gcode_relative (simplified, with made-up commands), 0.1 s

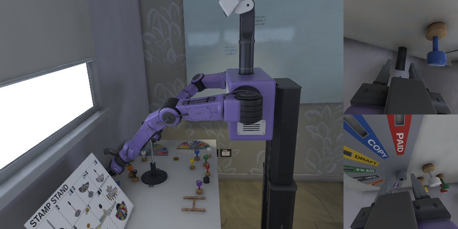R 609 -263 43, 54 11 -84, -21 98 0, 53. L 734 125 63, 74 22 -64, -28 96 0, 49. Base. Camera 185 1148 730, 17 -94 -31, -99 -15 -7

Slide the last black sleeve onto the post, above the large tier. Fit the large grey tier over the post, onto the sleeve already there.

T1 G91 G1 X1.2 Y0.8 Z-2.1
T2 G91 G1 X1.9 Y0.3 Z-1.7
